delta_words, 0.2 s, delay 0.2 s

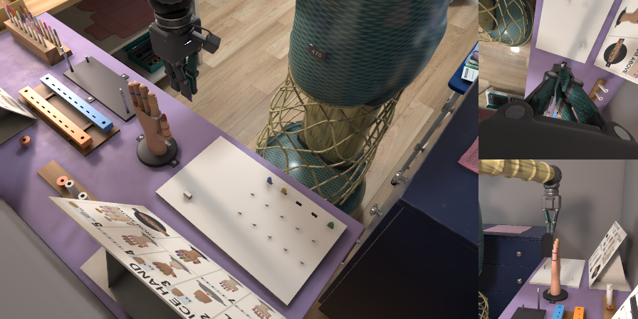R -102 532 558, 1 100 0, -65 0 -76, 4. Camera 1628, 2 82 57, 100 -2 0

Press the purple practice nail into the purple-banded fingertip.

R left 87 up 23 away 44 tipaway 0 close 4
